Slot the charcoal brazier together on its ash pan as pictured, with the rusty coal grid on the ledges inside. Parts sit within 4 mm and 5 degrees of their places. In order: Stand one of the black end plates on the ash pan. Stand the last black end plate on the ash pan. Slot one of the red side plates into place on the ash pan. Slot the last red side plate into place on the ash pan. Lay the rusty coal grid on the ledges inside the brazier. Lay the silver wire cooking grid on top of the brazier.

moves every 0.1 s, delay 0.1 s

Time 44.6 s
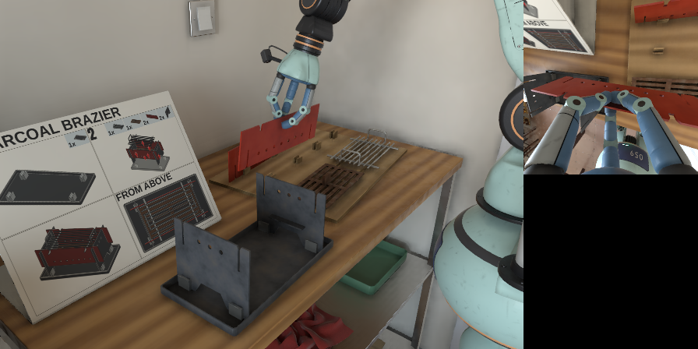C526 R512579474469594486586534538000t500494645i504503646m491505646e586469439

R496489450498499498500
R496493450498499498500
R496497449
R496499449499500499500
R497499449498500498500
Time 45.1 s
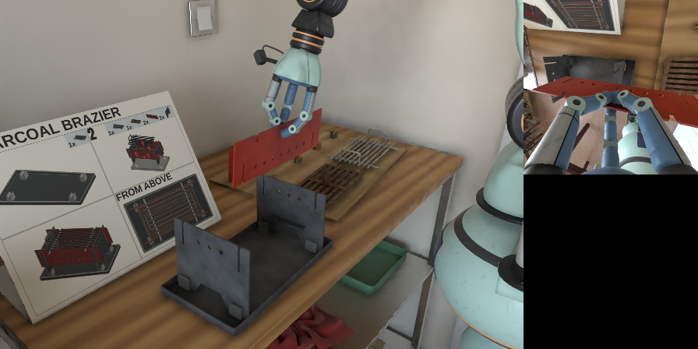C526 R510575446473595484587532539000t500494645i504503646m491505646e592466429

R497499448498499498500
R498500448498499498500
R499501451
R499500458499499499500
R500499468
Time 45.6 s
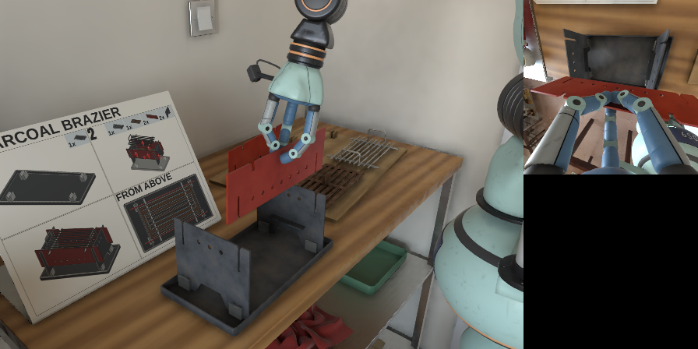C526 R508576418476596482588529539000t500494645i504503646m491505646e593465423

R500499479499500499500
R500499490
hold
hold
hold
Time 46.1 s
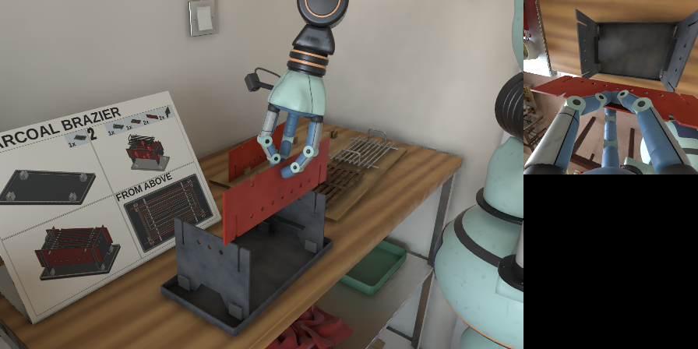C526 R508576407478596482588528539000t500494645i504503646m491505646e592465421

R500504502499499499500
R499510503499499498500
R499514502
R500515501
R501516500
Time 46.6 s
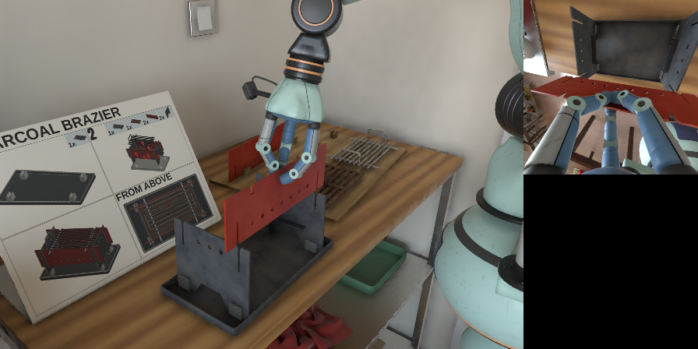C526 R508581408479596481588527539000t500494645i504503646m491505646e588466422

R501516500
R501515501
R500512501
R500506500
hold
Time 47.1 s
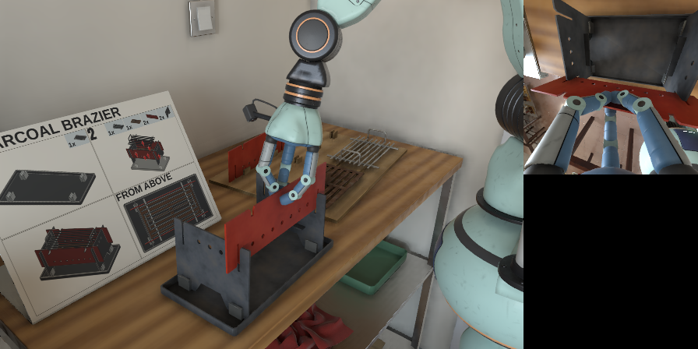C526 R508590408480596480588527539000t500494645i504503646m491505646e582468422

R501499500501500500500
hold
hold
R500501500
R500504501
